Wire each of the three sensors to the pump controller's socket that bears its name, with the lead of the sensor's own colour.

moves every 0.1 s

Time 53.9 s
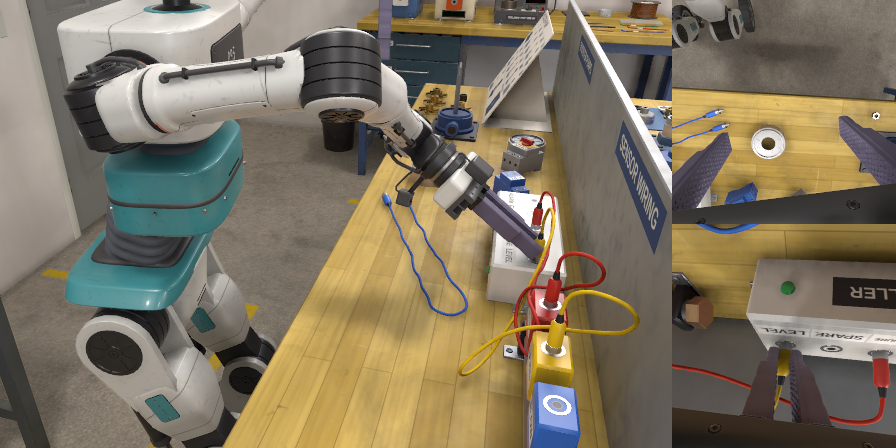C528 R579615442574557466542500591014e503540405 L526569575500600500506500600128e467528615

hold
hold
R500500500500500500516
hold
hold
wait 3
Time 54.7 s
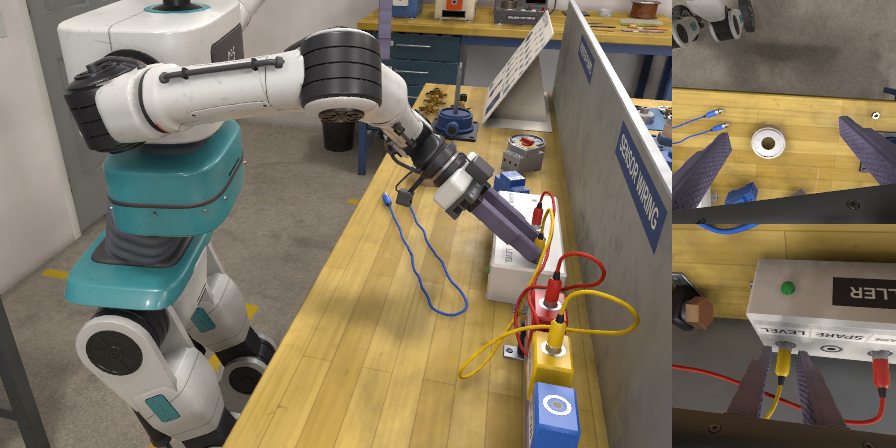C528 R579616442574557466542500591030e503539405 L526569575500600500506500600128e467528615

R497496501
R492490504
R484481509501501501500
R475473515502502502500
R472472520505503504500
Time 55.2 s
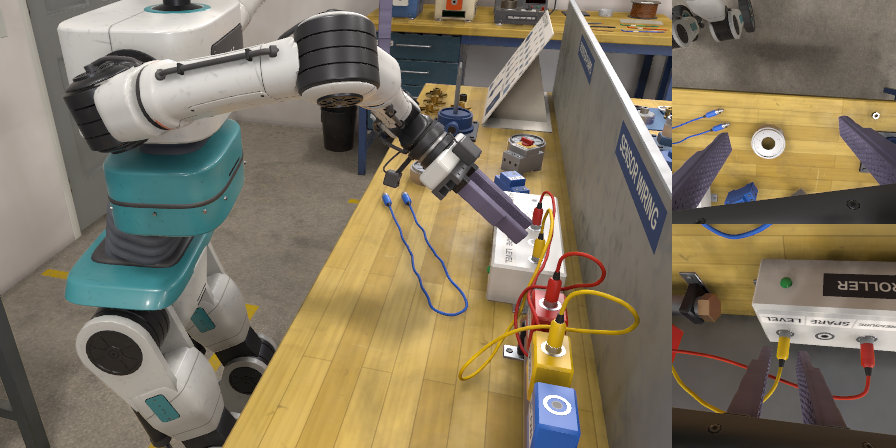C528 R572608446573559466543499590030e501534405 L526569575500600500506500600128e467528615

R474476523510506507500
R478482523513508509500
R482487523513508510500
R484491524513508510500
R485493526513508510500
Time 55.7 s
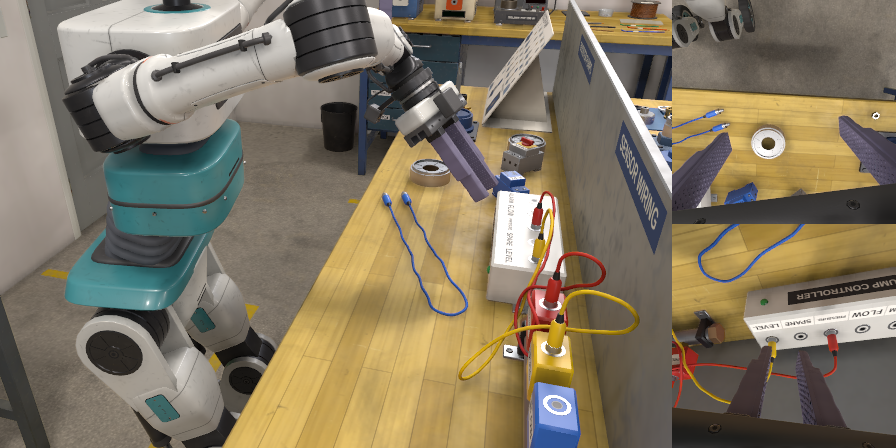C528 R560598459558577472556488582030e500529407 L526569575500600500506500600128e467528614

R486495526514507510500
R488497526514507509500
R489499527513508509500
R489500528513508510500
R490502528514508510500
